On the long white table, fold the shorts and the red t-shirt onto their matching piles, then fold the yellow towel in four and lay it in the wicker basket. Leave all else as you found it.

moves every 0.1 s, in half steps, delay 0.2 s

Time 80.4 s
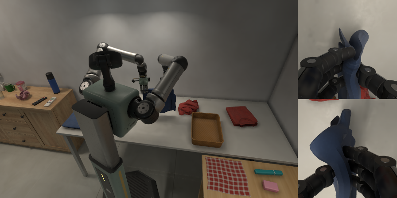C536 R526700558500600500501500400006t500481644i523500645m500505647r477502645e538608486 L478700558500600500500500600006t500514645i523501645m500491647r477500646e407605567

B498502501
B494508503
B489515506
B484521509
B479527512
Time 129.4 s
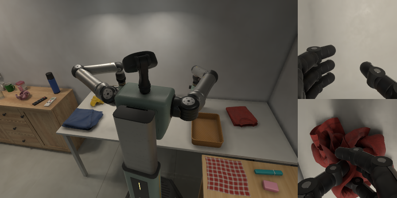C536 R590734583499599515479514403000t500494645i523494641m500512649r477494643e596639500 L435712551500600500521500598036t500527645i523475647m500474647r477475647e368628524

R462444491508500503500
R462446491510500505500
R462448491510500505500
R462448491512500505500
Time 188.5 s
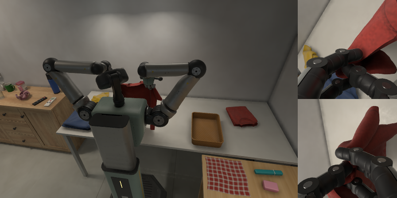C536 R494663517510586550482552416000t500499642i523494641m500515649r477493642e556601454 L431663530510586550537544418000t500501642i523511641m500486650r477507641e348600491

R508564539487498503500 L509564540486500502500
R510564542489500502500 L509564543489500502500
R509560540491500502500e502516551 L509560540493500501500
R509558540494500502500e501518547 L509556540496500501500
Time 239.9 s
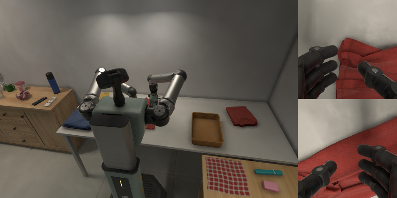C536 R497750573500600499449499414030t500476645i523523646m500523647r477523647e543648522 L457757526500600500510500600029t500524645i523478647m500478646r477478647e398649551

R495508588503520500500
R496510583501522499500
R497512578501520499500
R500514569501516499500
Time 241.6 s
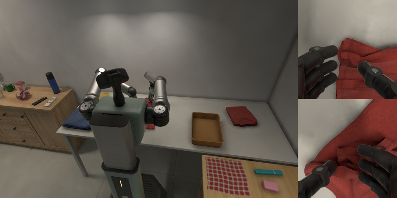C536 R497757606500600500430500429030t500476645i523523646m500523647r477523647e511665534 L457757526500600500510500600029t500524645i523478647m500478646r477478647e398649551

R505514493
R506524492
R506530492
R503530495
R502528496
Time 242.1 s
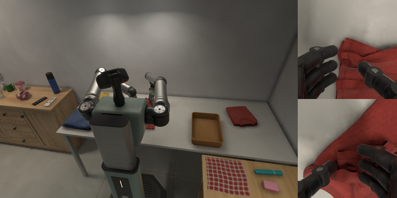C536 R498761605500600500429500429030t500476645i523523646m500523647r477523647e512667534 L457757526500600500510500600029t500524645i523478647m500478646r477478647e398649551

R499522496
R499516496
R500506497
hold
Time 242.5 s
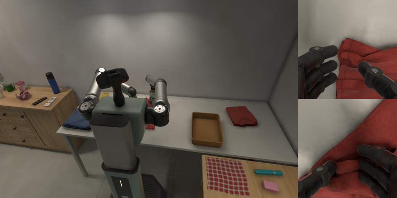C536 R498767605500600500429500429030t500476645i523523646m500523647r477523647e511671534 L457757526500600500510500600029t500524645i523478647m500478646r477478647e398649551

hold
Rt500502500i500499500m500498500r500498500
Rt500505500i500496500m500495500r500495500
Rt500505500
Rt500505500i500496500m500495500r500495500
Rt500505500i500496500m500495500r500495500
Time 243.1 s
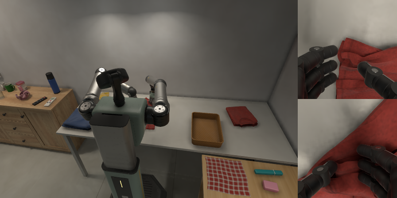C536 R498767605500600500430500429025t500478645i523521646m500521647r477520647e511671534 L457757526500600500510500600029t500524645i523478647m500478646r477478647e398649551

Rt500505500i500496500m500495500r500495500
Rt500505500i500496500m500495500r500495500
Rt500505500i500496500m500495500r500495500
Rt500505500i500496500m500495500r500495500
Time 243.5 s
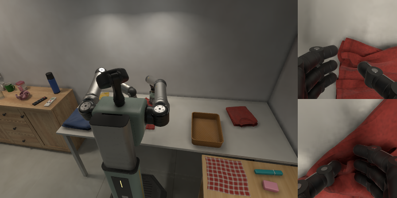C536 R498767605500600500430500429014t500484645i523516646m500515647r477515647e511671534 L457757526500600500510500600029t500524645i523478647m500478646r477478647e398649551

R500498494t500505500i500496500m500495500r500494500
Rt500505500i500495500m500495500r500494500
Rt500505500i500495500m500495500r500494500
Rt500505500i500495500m500494500r500494500
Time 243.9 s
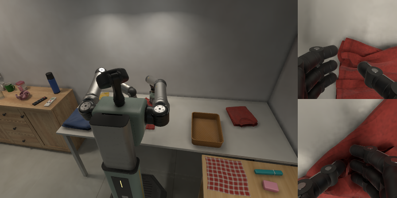C536 R498767605500600500430500429003t500489645i523511646m500510647r477509647e511671534 L457757526500600500510500600029t500524645i523478647m500478646r477478647e398649551

Rt500506499i500495500m500493499r500494499
Rt500507499i500495500m500492499r500495499
Rt500502499i500495500m500496498
Rt500504499i500497500m500494498r500499500
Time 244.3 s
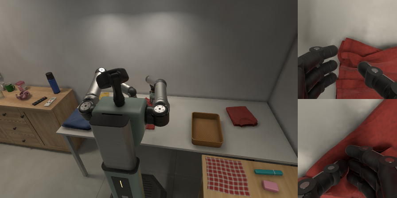C536 R498767605500600500429500429000t500491646i523506647m500508649r477503647e511671534 L457757526500600500510500600029t500524645i523478647m500478646r477478647e398649551

Rt500513494i500496498m500490496r500495498
Rt500521490i500493496m500485494r500491496
Rt500526485i500490495m500481492r500488494
Rm500480491
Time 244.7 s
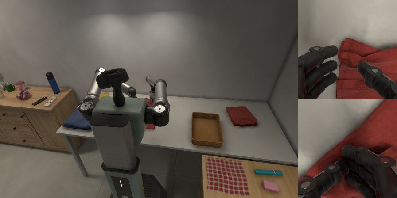C536 R498767605500600500429500429000t500492646i523501646m500509649r477500646e511671534 L457757526500600500510500600029t500524645i523478647m500478646r477478647e398649551

hold
hold
Rt500518489
hold
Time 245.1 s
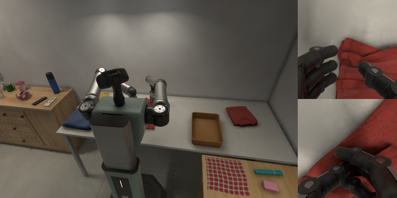C536 R498767605500600500429500429000t500500643i523492642m500513650r477489641e511671534 L457757526500600500510500600029t500524645i523478647m500478646r477478647e398649551

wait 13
R499494496501500501500
R499488496
R499484496503500500500
R496482496504500502500
R497478497504500502500
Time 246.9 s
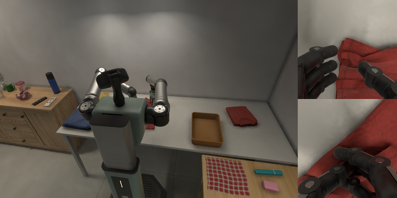C536 R498766605499600501429500429000t500500643i523492642m500513650r477489641e513669534 L457757526500600500510500600029t500524645i523478647m500478646r477478647e398649551

R497474497507500502500
R493468498507500502500
R495468497507500502500
R496480496504500502500
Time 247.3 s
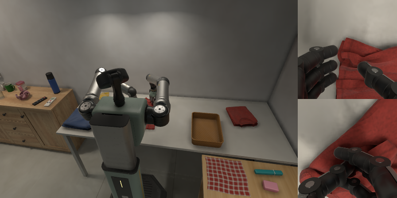C536 R497761605498600505429502429000t500501643i523492642m500513650r477489641e519664533 L457757526500600500510500600029t500524645i523478647m500478646r477478647e398649551

hold
hold
hold
hold
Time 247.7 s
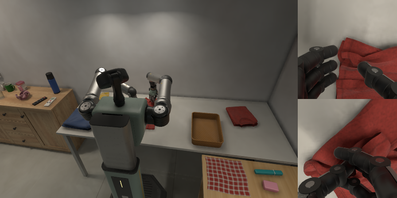C536 R496758605497600507429503429000t500501642i523492642m500513650r477489641e522663532 L457757526500600500510500600029t500524645i523478647m500478646r477478647e398649551

R500498497
hold
R495492497501504499500
R487482498506508498500
R477474499509512495500
R469472498510516494500
